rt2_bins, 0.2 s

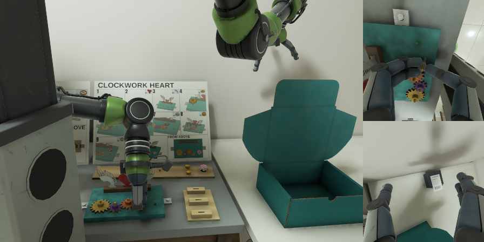R 729 -423 348, 56 -20 -81, 21 -91 37, 126, tips 0 -75 146, 12 74 147, -12 74 147. L 176 -109 22, 0 -1 -100, -93 -37 0, 6, tips 0 12 129, 12 -11 130, -12 -12 131. Base. Camera -356 -356 463, 91 24 -33, 27 -96 3

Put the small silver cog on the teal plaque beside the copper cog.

0 128 128 128 128 128 128 0 128 128 128 128 128 128 128 128 128 128 128 128 128 128 128 238 128 131 128 128 125 129 128 126 129 128 128 128
